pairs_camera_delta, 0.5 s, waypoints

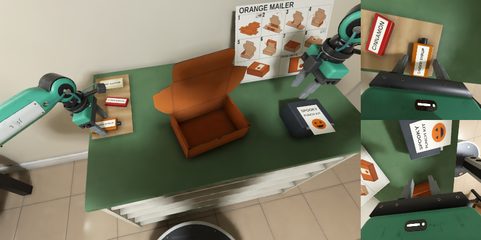R 369 -96 583, -14 57 81, 12 82 -55, 40. L -284 14 696, 27 50 82, 19 81 -55, 68. Base. Camera 612, -1 -56 -83

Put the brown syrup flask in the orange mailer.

R: position x=+0 y=+0 z=+0 | L: position x=+0 y=+3 z=+4 | base forward=+0 left=+0 turn_left=+0.0
